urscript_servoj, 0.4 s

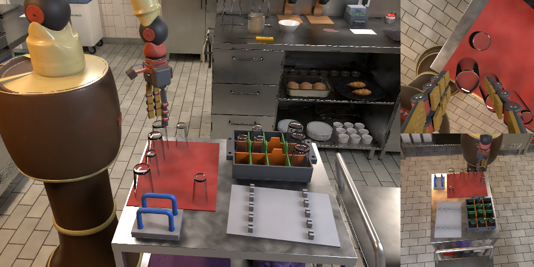R joints 15 -3 48 119 1 15 -47, 351 -84 131, 0 0 -100, 53 -85 0, 57. Torso joints 415. Base. Camera 461 -1072 699, 2 84 -54, 100 -2 0
servoj([0.2608, -0.0453, 0.8391, 2.0779, 0.0089, 0.2679, -0.8252])
rq_move(145)
set_torso([0.415])
set_base([0.000, 0.000, 0.0000])

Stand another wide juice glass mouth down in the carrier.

servoj([0.2622, 0.0032, 0.8756, 2.0474, 0.0090, 0.2165, -0.8267])
rq_move(179)
